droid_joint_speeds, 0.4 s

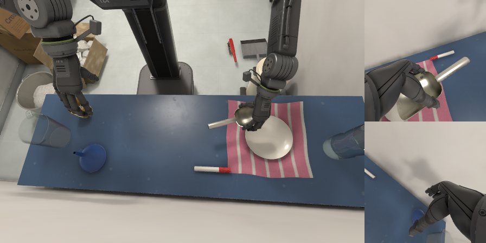R joints 128 13 -112 93 -91 68 -100, 543 20 337, 0 0 -100, 100 0 0, 81, tips 13 -10 103, 18 89 104, 3 90 105, -11 90 102, -24 88 86. L joints 88 81 -104 87 106 -40 15, 514 450 115, -6 -40 -91, -98 -17 13, 66, tips 13 2 105, 17 -78 107, 3 -75 105, -10 -74 102, -24 -81 90. Torso joints 719. Camera 751 306 750, -32 -11 -94, -5 99 -9

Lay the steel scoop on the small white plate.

[0.00, 0.00, 0.00, 0.01, 0.00, 0.00, 0.00, 0.00, 0.000, 0.000, 0.000, 0.000, 0.000, 0.000, 0.000, 0.000, 0.000, 0.000, 0.000, 0.000, 0.000, 0.000, 0.000, -0.40, -0.47, 0.09, -1.31, 1.01, -0.27, -1.19, 0.37, 0.000, 0.000, 0.000, 0.000, 0.000, 0.000, 0.000, 0.000, 0.000, 0.000, 0.000, 0.000, 0.000, 0.000, 0.000, 0.000]
